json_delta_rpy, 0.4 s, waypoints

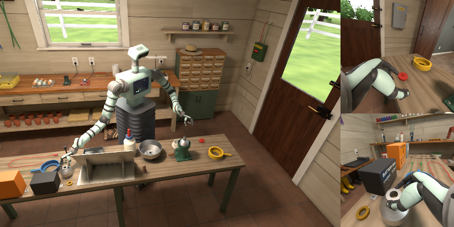R 98 -807 82, 58 -47 -67, -63 -78 0, 21, tips 13 16 104, 13 62 105, 5 37 54. L 498 226 141, 60 -49 -63, -64 -77 0, 30, tips 13 -10 104, 12 -69 105, 5 -36 62. Base. Camera 1334 -1122 1274, -53 66 -54, 76 65 5

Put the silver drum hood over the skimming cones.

{"right": {"position": {"x": -0.8, "y": 14.0, "z": 107.8}, "rotation": {"roll": -0.4, "pitch": 0.1, "yaw": 17.0}, "grip": 0.08, "thumb": {"thumb_x": 1.6, "thumb_y": 13.6, "thumb_z": -2.9}, "index": {"index_x": 1.1, "index_y": -13.5, "index_z": -2.6}, "middle": {"middle_x": 0.0, "middle_y": 1.0, "middle_z": -0.7}}, "left": {"position": {"x": -0.9, "y": 0.5, "z": 0.3}, "rotation": {"roll": 0.0, "pitch": -0.1, "yaw": 0.0}, "grip": 0.36, "thumb": {"thumb_x": 0.1, "thumb_y": -0.7, "thumb_z": 0.0}, "index": {"index_x": 0.0, "index_y": -0.2, "index_z": 0.0}, "middle": {"middle_x": 0.0, "middle_y": 0.0, "middle_z": 0.1}}}
